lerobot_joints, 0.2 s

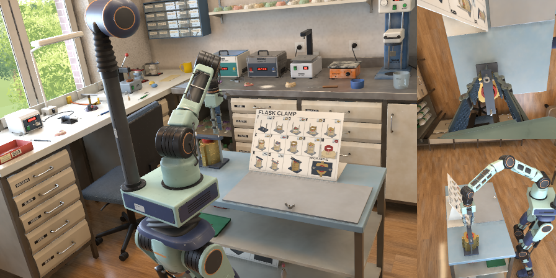R joints -10 53 33 66 -28 69 -66, 589 282 202, 0 0 -100, -95 -30 0, 40. Torso joints 413. Base. Camera -885 -972 893, 69 62 -36, 62 -77 -13
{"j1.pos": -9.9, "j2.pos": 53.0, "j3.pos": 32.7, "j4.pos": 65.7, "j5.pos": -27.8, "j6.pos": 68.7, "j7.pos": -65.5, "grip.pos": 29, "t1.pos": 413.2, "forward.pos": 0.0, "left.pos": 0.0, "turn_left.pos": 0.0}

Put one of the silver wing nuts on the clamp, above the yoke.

{"j1.pos": -10.0, "j2.pos": 53.4, "j3.pos": 32.5, "j4.pos": 65.9, "j5.pos": -28.0, "j6.pos": 68.1, "j7.pos": -65.4, "grip.pos": 23, "t1.pos": 413.2, "forward.pos": 0.0, "left.pos": 0.0, "turn_left.pos": 0.0}
